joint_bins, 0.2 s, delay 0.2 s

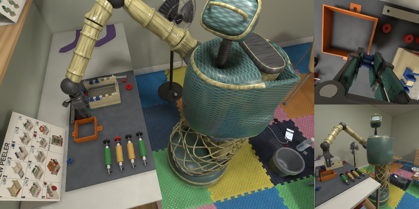R joints 134 16 29 100 -42 -49 43, 760 -115 122, 0 1 -100, -4 -100 -1, 23. Torso joints 554. Base. Camera 434 568 1012, -9 -58 -81, -98 20 -4

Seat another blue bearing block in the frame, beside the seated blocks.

137 142 120 137 119 127 121 27 129 128 128 128
